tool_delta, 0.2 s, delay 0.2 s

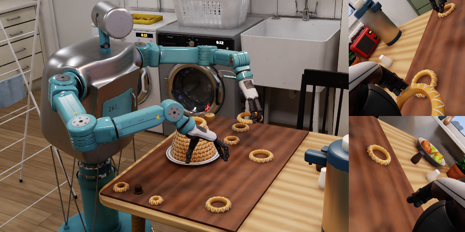R 66 777 1464, 3 100 1, 100 -3 8, 96, tips 15 -16 121, 21 105 124, 4 110 123. L 251 751 1757, 2 100 -2, -35 3 94, 84, tips 15 2 125, 21 -98 127, 4 -96 126. Base. Camera 881, -2 39 92, 100 5 0

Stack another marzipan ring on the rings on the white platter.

R406507536500500500499t500500500i500505498m500500500 L595502462500501500485t500485502i500507501m500509500 B500500500
